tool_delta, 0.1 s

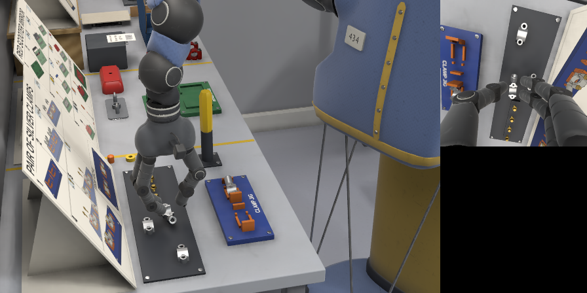R -110 752 1138, 0 100 0, -94 0 -35, 23, tips 0 -23 177, 15 22 178, -15 22 178. Base. Camera 813, -1 49 87, 100 2 0

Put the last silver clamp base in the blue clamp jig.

R499500504500500500500t500500500i500500500m500500500 B500500500
